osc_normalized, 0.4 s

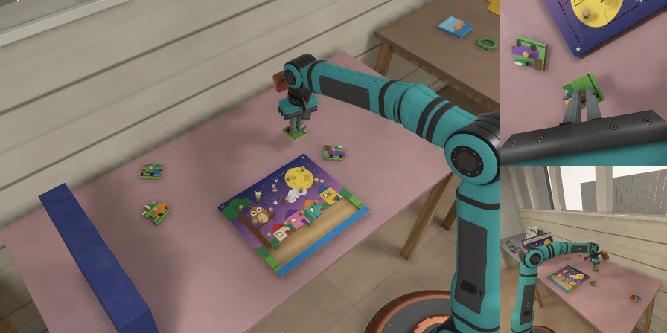R 801 84 75, 0 0 -100, 13 99 0, 10. Camera -29 746 1099, 56 -33 -76, -51 -86 0

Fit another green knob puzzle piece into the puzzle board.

[-0.526, 0.045, 0.005, 0.010, 0.007, 0.735, 1.00]
